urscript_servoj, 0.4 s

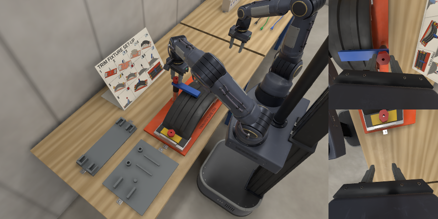R joints -74 30 -94 118 13 58 70, 348 -261 212, 0 0 -100, 100 -9 0, 50. L joints 2 38 26 87 -38 70 120, 504 119 188, 0 0 -100, 99 -13 0, 38. Torso joints 579. Base. Camera 66 834 1046, 35 -48 -80, -81 -58 -1
servoj([-1.2894, 0.5217, -1.6352, 2.0590, 0.2243, 1.0089, 1.2277]) # right
rq_move(139) # right
servoj([0.0284, 0.6694, 0.4625, 1.5235, -0.6561, 1.2242, 2.0989]) # left
rq_move(167) # left
set_torso([0.579])
set_base([0.000, 0.000, 0.0000])

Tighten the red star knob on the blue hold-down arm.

servoj([-1.2843, 0.5224, -1.6301, 2.0610, 0.2258, 1.0046, 1.2270]) # right
servoj([0.0724, 0.6853, 0.5277, 1.5225, -0.6967, 1.2432, 1.9133]) # left
rq_move(190) # left
set_torso([0.580])
set_base([0.000, 0.000, 0.0001])
